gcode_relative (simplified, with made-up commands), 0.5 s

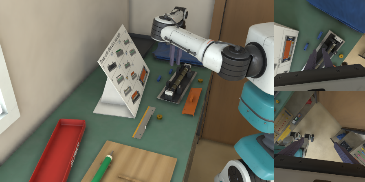R 290 -331 321, 0 0 -100, 0 -100 0, 128. L 575 197 95, 1 1 -100, 2 -100 -1, 24. Base. Camera -620 752 782, 80 -24 -55, -28 -96 1

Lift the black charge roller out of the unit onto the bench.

T2 G91 G1 X-61.6 Y10.5 Z-6.3 A-0.3 B0.1 C-37.3 S24.2
